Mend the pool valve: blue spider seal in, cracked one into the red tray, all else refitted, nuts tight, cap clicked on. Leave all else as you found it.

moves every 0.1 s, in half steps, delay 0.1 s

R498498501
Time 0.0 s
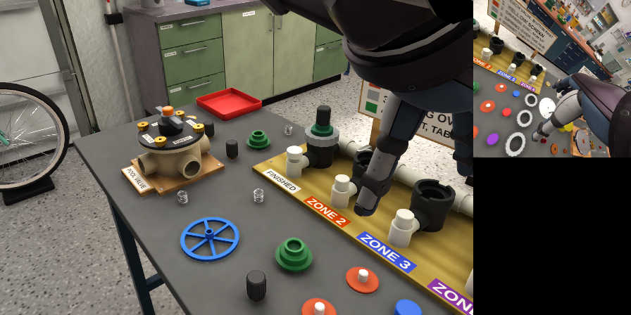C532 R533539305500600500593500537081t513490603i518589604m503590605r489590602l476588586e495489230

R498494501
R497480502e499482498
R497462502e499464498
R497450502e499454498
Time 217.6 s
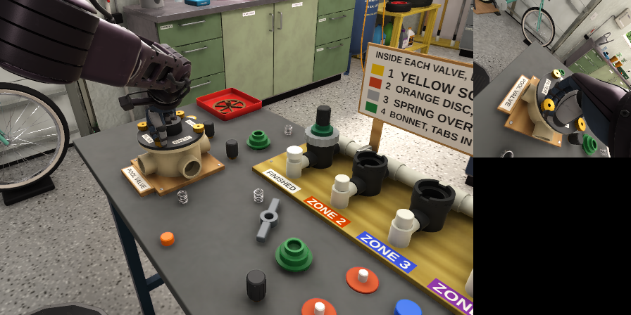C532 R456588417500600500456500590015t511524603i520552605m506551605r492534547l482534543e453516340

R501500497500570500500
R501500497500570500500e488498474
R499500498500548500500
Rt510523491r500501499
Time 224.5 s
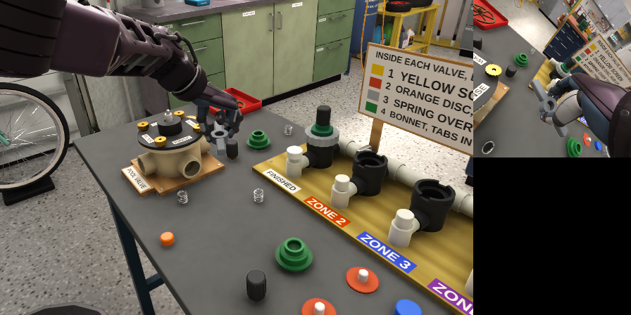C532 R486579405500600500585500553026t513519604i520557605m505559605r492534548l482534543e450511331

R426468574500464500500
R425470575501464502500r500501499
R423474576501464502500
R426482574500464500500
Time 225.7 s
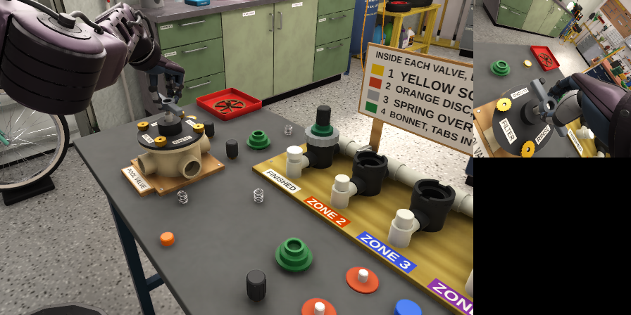C532 R459574433500600500550500586026t513519604i520557605m505559605r491535547l482535542e451526345

hold
R496506500
R495514503
R495520503
R497524502
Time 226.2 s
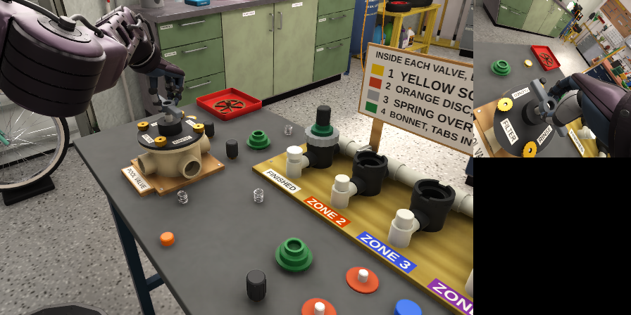C532 R458576433500600500551500586026t513519604i520557605m505559605r491535547l482535542e450526345

R498524501e497504499
R497522499e498502501
R497518499
R498514501
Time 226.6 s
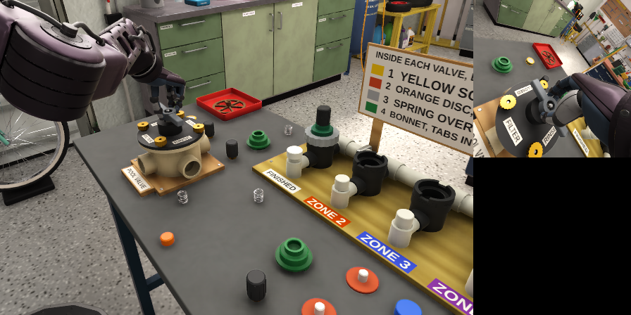C532 R458580433500600500551500586026t512519604i520557605m505559605r491535547l482535542e450528346

R498508501
hold
hold
Re493510497
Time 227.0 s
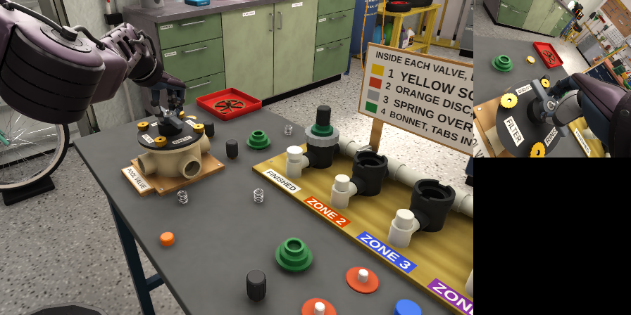C532 R458582433500600500551500586026t512519604i520557605m505559605r491535547l482535542e449529346

Re479530497
Re466546496
R498500501e458554498
Re452558503
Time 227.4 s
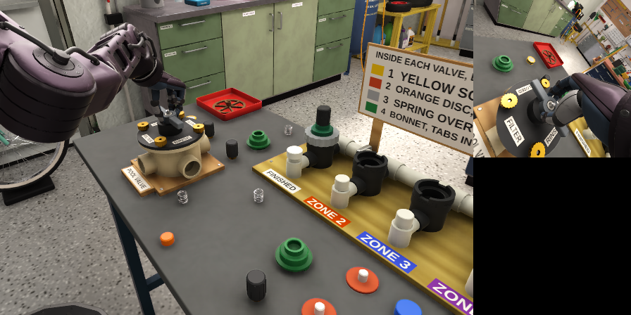C532 R458582433499600500550500586026t512519604i520557605m505559605r491535547l482535542e446534346

Re448558508
Re445558514
Re446554516
hold
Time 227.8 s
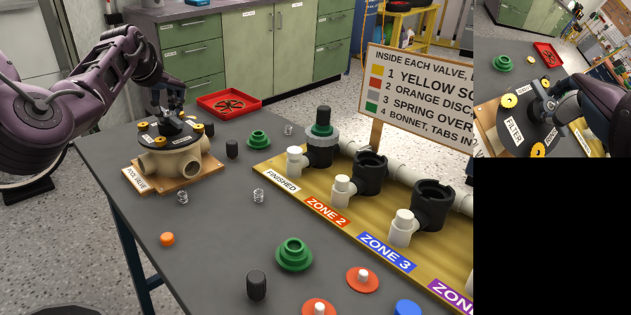C532 R458582433499600500550500586026t512519604i520557605m505559605r491535547l482535542e435546347

hold
hold
Rt501515496i499493498m500493497r500501500
Rt500506499i500497499m500497499
Rt500499500i500501500m500501500r500499500
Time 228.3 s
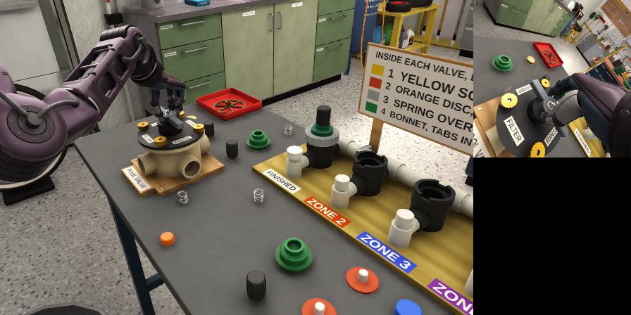C532 R458582433500600500551500586027t512519604i520557605m505559605r492536547l482535542e431549349

R498498501t500497500i500503500m500503500r500499500
R498484501t500496500i500505500m500505500
R499470498t500499500i500503500m500502500r500500501l500499501e517484494
R500456486501494497500t500498500i500503500m500502500l500499502e538458473
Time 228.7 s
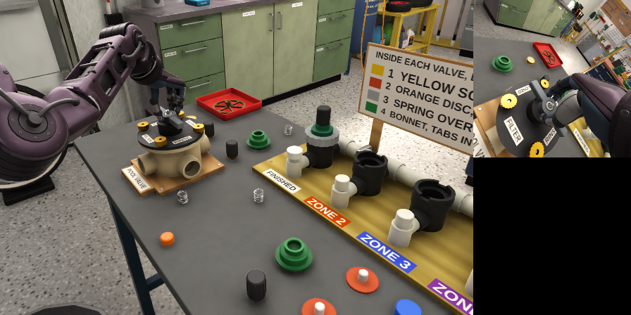C532 R458580433500600500551500586034t512515604i520561605m505563605r492535547l482535542e432549349

R500454467500490500500r500499505e541442452
R503472434500484500500t500499500r500499504l500499505
R504500410500482500500
R504522395500480500500r500500502l500500503
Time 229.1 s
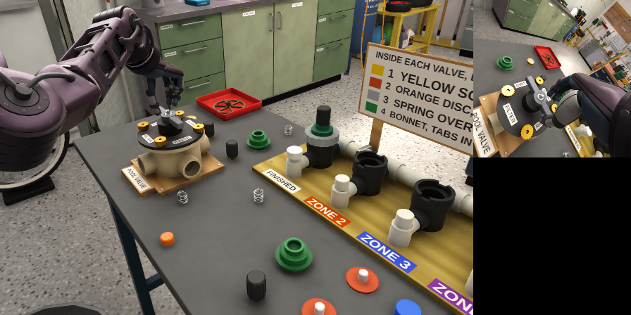C532 R459573424500600500543499590036t512514604i520563605m505564605r492534551l482533546e438539339

R503536394500480500500t500501500r500500502
R503546398498480501500l501500501e482424421
R504552402498480501500r500500502e477440439
R504558402498480501500r500500502l500500501e482446454
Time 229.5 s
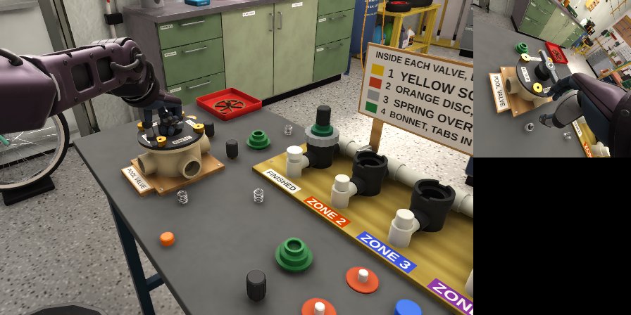C532 R460581402500600501530499595036t512515604i520563605m505564605r492534553l482533548e436523319

R503562405500480500500l500500501e497442469
R504566407500478500500e506452484
R506570410497480499500e490492488
R506572420497482499500e464540488
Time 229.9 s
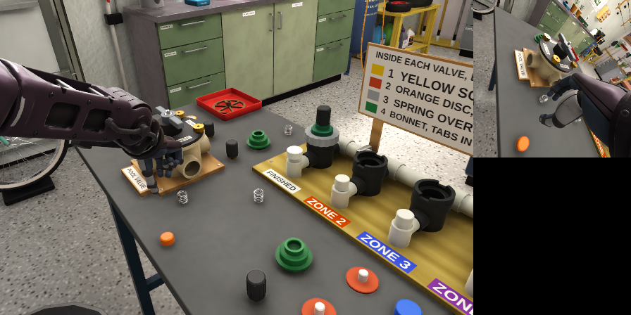C532 R461594382499600501515499599036t512515604i520563605m505564605r492534555l482533550e434512312

R502568437499482498500
R497554462502486499500
R496538483500492500500
R498520497
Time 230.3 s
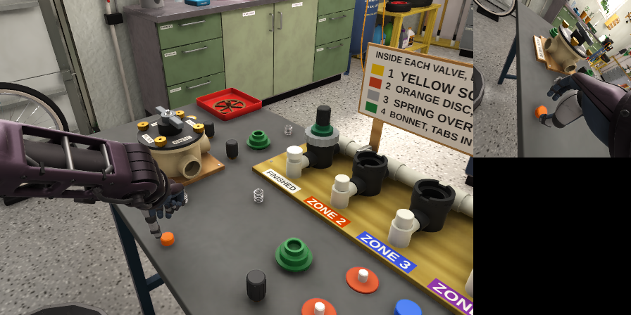C532 R462607371500600501505499600036t512515604i520563605m505564605r492534555l482533550e426522311

hold
R499500503499498498500
hold
hold
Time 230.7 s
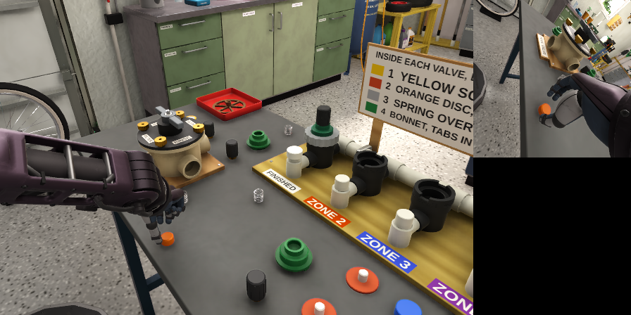C532 R462608370500600500504500600036t512515604i520563605m505564605r492534555l482533550e425524312

R507508503
R511518502
R508524502
R501524502t500505500i500495500m500495500
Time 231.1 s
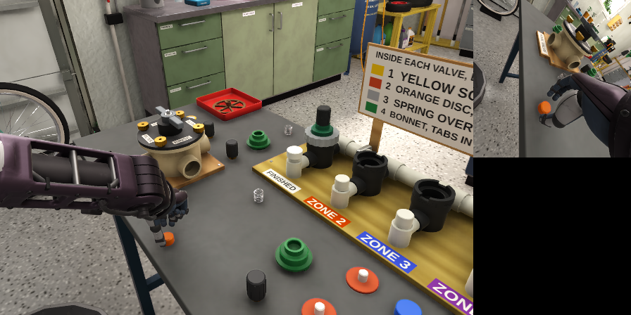C532 R463611370500600500504500600036t512515604i520563605m505564605r492534555l482533550e425526313

R499514503
Rt500505500
Rt500504500i500495500m500495500
Rt500504500
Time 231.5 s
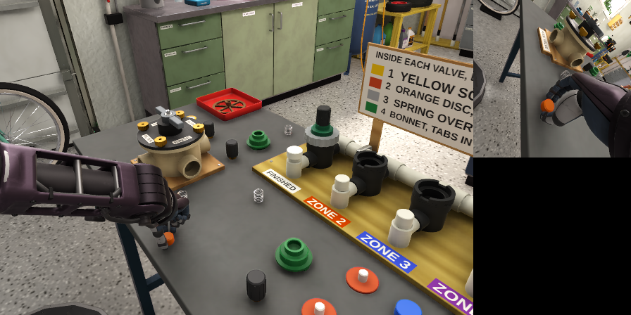C532 R463613370500600500504500600026t512520605i520559605m505559605r492534555l482533550e424529314

Rt500504500i500495500m500496500
Rt500504500i500495500m500495500
Rt500499500i500495500
Rt500503500i499499500m500499500
Rt501509498i499498499m500499499r500500499
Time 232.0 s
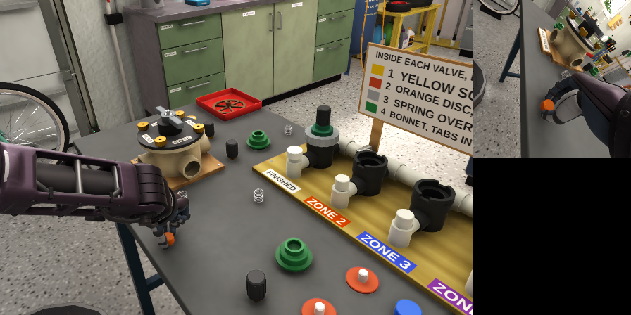C532 R463613370500600500504500600019t512522605i521553606m505554606r492534555l482533550e424529314

R499494503t502515496i499497498m500498498r500500497l500500498
R499480503i499495498m500496498l501500498
R499462513t501513496i499493498m500493498
R497444533t501511497i499492498r500500498l501501498
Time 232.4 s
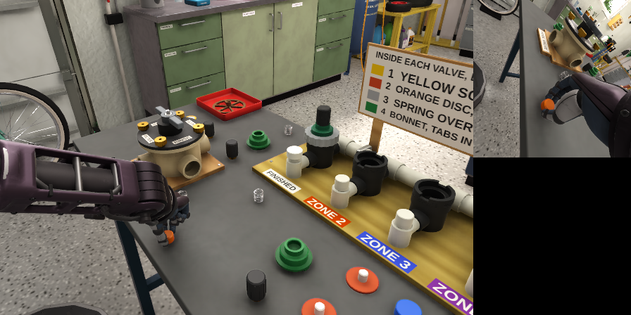C532 R464612371500600500504500600017t513525604i520555605m505555605r492534553l482533548e425528314

R495432555r500500498l500500498e549438502
R493428574r500500498
R492432584r500500498l500500498
R492432591
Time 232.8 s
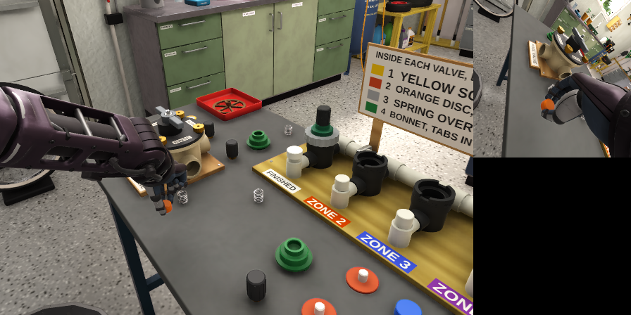C532 R463599380500600500504500600017t513524604i520554605m505554605r492534551l482533546e434516314

R491434594t501512496r500501498l500501498
R490438595
R491442596
R491446596
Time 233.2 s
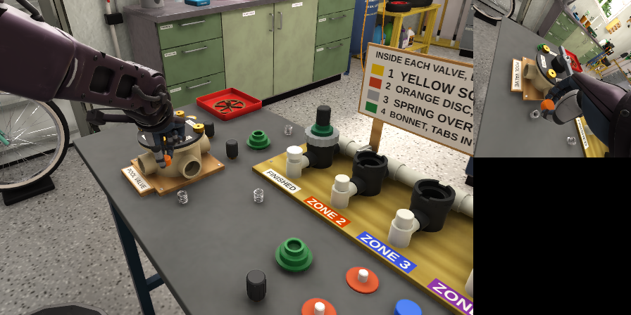C532 R461586399501600500503500600017t513524604i520553605m505554605r492534549l482534544e444509321

R490448599r500501499l500501499
R490450602
R492460598
R494472590
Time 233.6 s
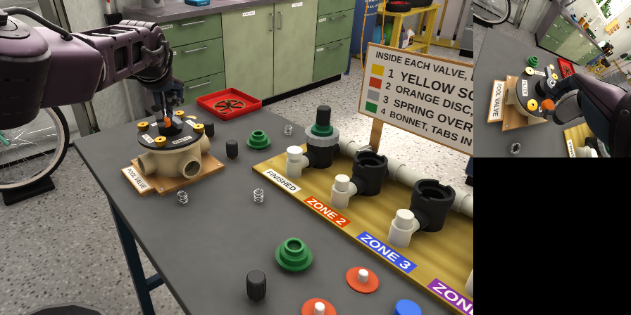C532 R460575418500600500504500600017t513524604i520553605m505554605r492535548l482535543e445523331

R492490569
R494506542
R496514517
R499508506
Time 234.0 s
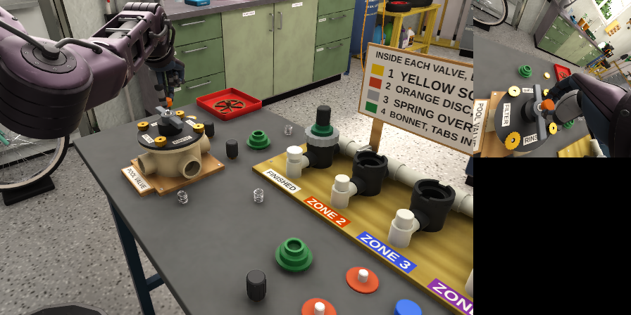C532 R458573433500600500504500600017t513524604i520553605m505554605r492535547l482535543e446532345

hold
hold
hold
R497504499
R497510499
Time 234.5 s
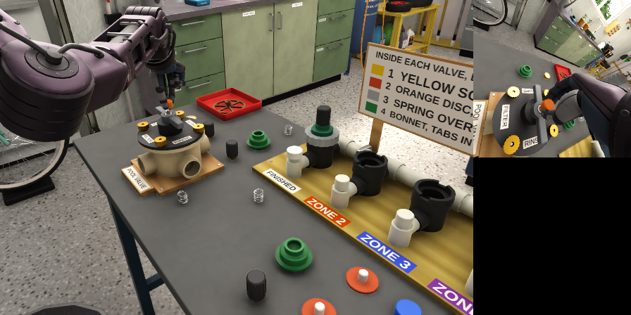C532 R459574433500600500504500600017t513524604i520553605m505554605r492535547l482535543e446533345

R497512499
R497512499
R497512499
R498510501
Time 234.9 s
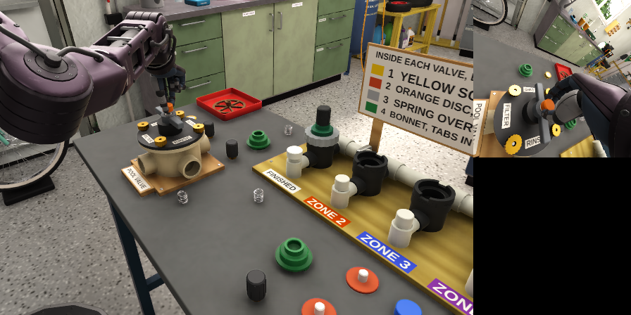C532 R458576433500600500504500600017t513524604i520553605m505554605r492535547l482535543e445534345

R498506501
hold
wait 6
Rt500506499i499497500m500497499
Rt500499500i500499500m500499500
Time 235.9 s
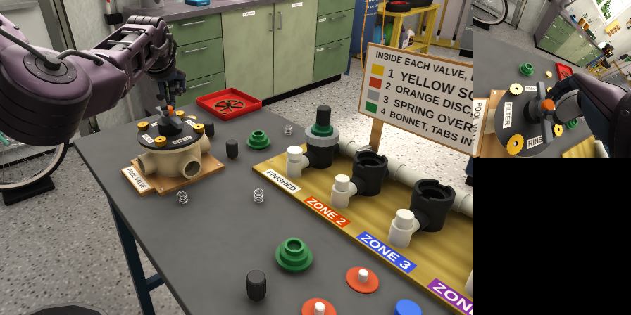C532 R458578433500600500504500600017t513524604i520553605m505554605r492535547l482535543e445534345

Rt500498500i500502500m500502500
Rt500496500i500504500m500504500
R497494499t500495500i500507500m500507500r500500501l500500501
R497486499r500500503l500500503
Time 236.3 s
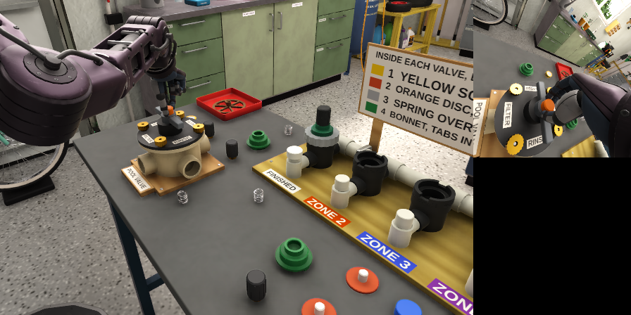C532 R458578433500600500504500600023t513521604i520556605m505556605r492535547l482535543e445534345

R498482501t500498500m500503500r500499503l500499503
R499482503t500506500i500494500m500494500r500499507l501498506
R498488504i500494500m500494500
R499494506i500494500m500494500
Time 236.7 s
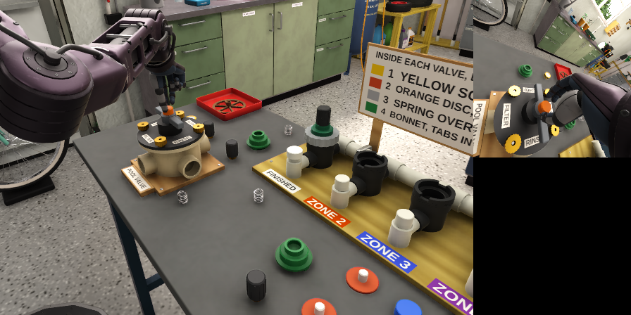C532 R458574433500600500504500600025t512520604i520558606m505558606r492534553l482534548e446533345

Rt500505500i500494500m500494500
Ri500494500m500494500
Rt500504500i500494500m500494500
Rt500504500i499495500m500495500
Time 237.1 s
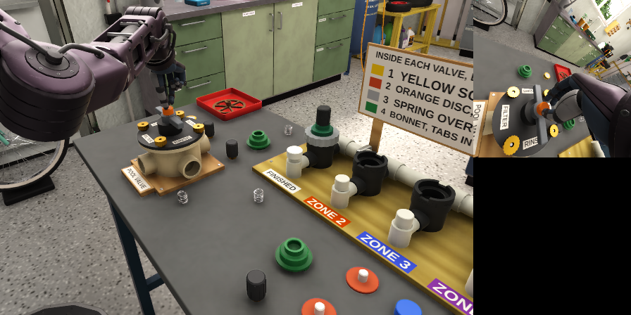C532 R459574433500600500504500600012t513526604i520550606m505550606r492534555l482533550e446533345

Rt500504500
Rm500499499
Rt501507498i499496498m500496498r500500499
R497502502t500502500i500500499m500500499r499500500
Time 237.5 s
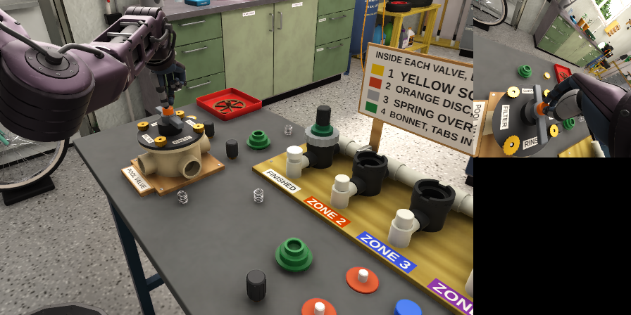C532 R459574433500600500504500600004t513530604i520547606m505547605r492534555l482533550e446533345

R497508502
R498512501i501502501m500502501
R499518498
R498526501
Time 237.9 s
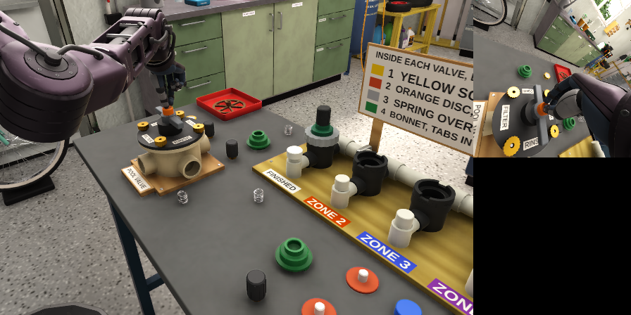C532 R458575434500600501504499600001t513533604i520547605m505547605r491534555l482533550e446534346

R498532501
R500538500
Rt499498501
hold
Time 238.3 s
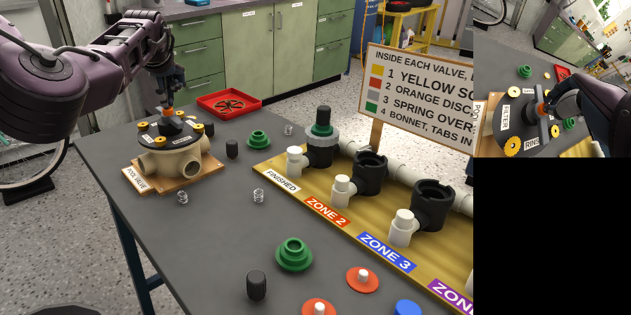C532 R458575433501600501504498600001t513533604i520546605m505547605r491534555l482533550e445534346

hold
R501526502
R501512502t499497502m500500502
R501492502
R500468500t498490502i500506500m500508502
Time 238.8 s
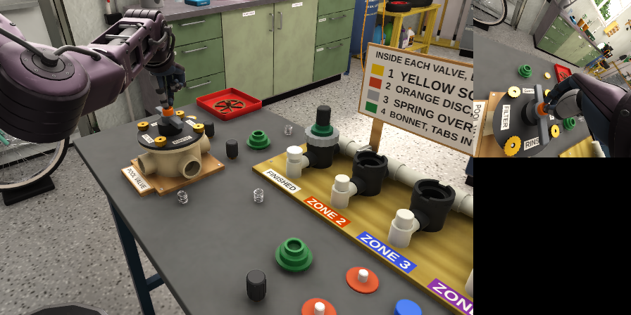C532 R458575434500600500504500600001t513533604i520546605m505546605r491534555l482533550e446534346

R496438498t499477500i500518500m500521500
R490418492t500472499i501526500m500527499
R483420480t501479499i500523500m500522499
R476434470t501489499m500512499
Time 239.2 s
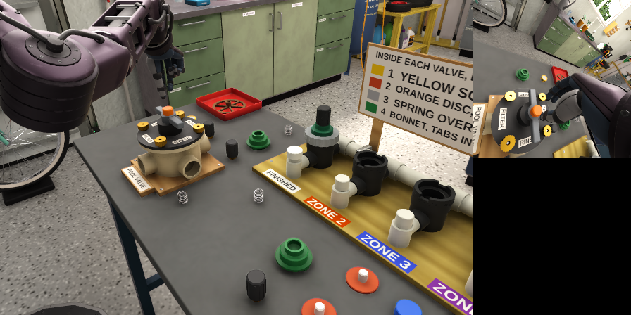C532 R458564433500600500504500600036t512514606i520562606m505564606r491534555l482533550e448529345

R476454470
R483474478e500478474
R491488489e497492488
hold
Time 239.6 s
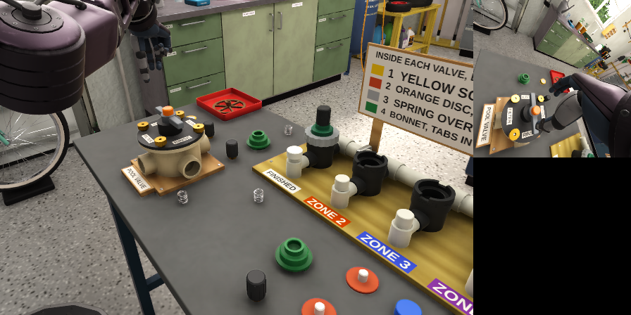C532 R454554427501600500504500600059t513504605i520575606m505576605r491534555l482533550e450522339

R497500502
hold
hold
hold
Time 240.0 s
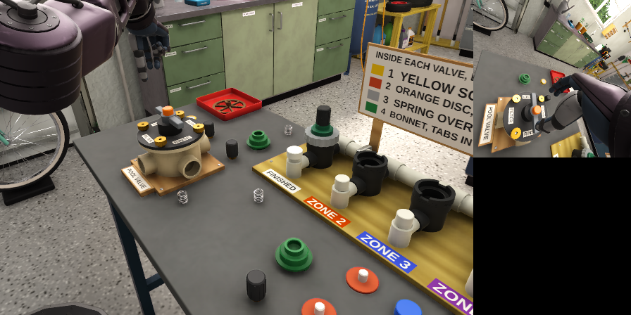C532 R454554427500600500504500600060t513503605i520575606m505576605r491534555l482533550e449522338

hold
hold
hold
hold
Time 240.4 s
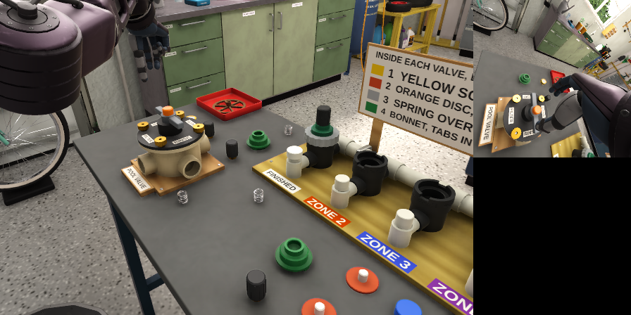C532 R454554427500600500504500600060t513503605i520575606m505576605r491534555l482533550e449522338

hold
hold
hold
hold
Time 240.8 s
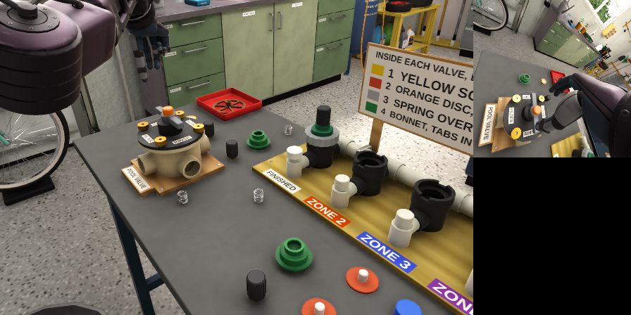C532 R454554427500600500504500600060t513503605i520575606m505576605r491534555l482533550e449522338

done
